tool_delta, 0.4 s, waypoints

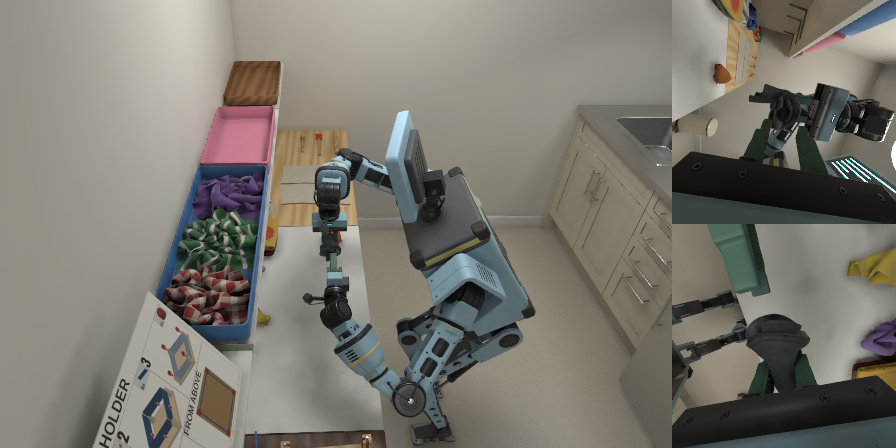R -3 1079 1250, 2 100 -1, -100 2 -4, 23. L 9 1072 1160, -4 -7 100, 0 -100 -7, 35. Base. Camera 1348, 1 62 78, 100 -2 0

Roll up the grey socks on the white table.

R480504510500500508499 L498498496505497510500 B500499500
